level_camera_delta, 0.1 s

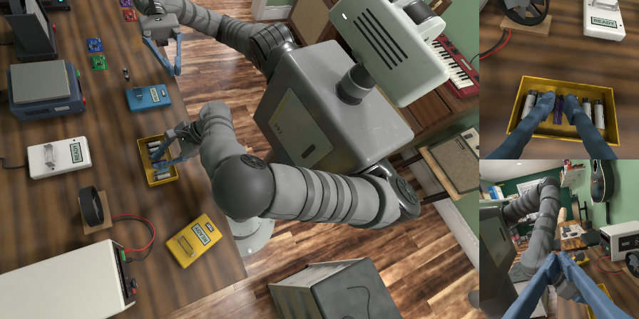R -57 504 479, 37 7 -93, -93 4 -36, 0. L -92 754 331, -63 74 -24, -35 0 94, 15. Camera 782, 20 88 43, 98 -22 0

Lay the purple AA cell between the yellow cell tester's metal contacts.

R500500500500500500500 L500509501500500500501
